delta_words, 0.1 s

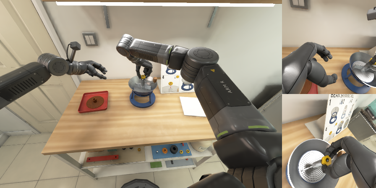R 17 354 547, -2 100 1, 89 2 45, 23, tips 16 25 124, 24 63 126, 6 64 125, -10 42 56, -22 42 51. L -198 309 490, 69 71 18, 25 0 -97, 44, tips 15 -17 124, 24 -76 125, 7 -76 125, -10 -40 66, -22 -39 60. Base. Head -20 41. Camera 552, 1 68 73, 100 -1 0

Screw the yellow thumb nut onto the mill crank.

R left 1 near 2 tipnear 1 cw 7 open 2t501499500i500502500m500502500r500500500l501499501 L right 0 close 1t500500500i500500500m500500500r500500500l500500500 B500500500
